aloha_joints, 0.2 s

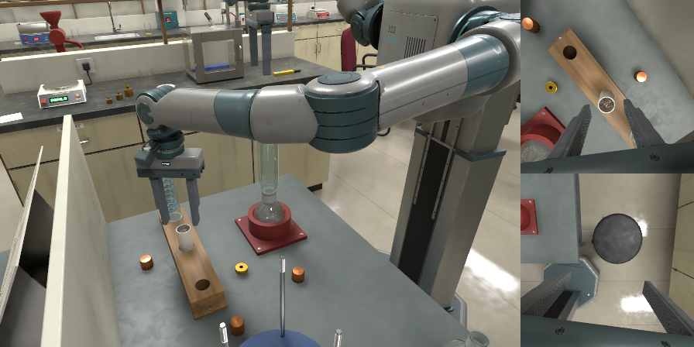R joints -19 134 26 132 123 -63 52, 419 -312 1136, 0 0 -100, 0 -100 0, 128. L joints 85 18 -92 66 -93 84 -63, 739 115 919, 0 0 -100, 93 -36 0, 58. Torso joints 735. Base. Camera 727 760 1381, -23 -84 -50, -96 28 -3
[1.484, 0.319, -1.608, 1.154, -1.625, 1.475, -1.103, 0.45, -0.340, 2.342, 0.446, 2.301, 2.140, -1.107, 0.902, 1.00, 0.735, 0.000, 0.000, 0.000]

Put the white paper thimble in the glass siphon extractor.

[1.480, 0.319, -1.609, 1.154, -1.628, 1.470, -1.102, 0.45, -0.340, 2.342, 0.447, 2.301, 2.140, -1.108, 0.902, 1.00, 0.734, 0.000, 0.000, 0.000]
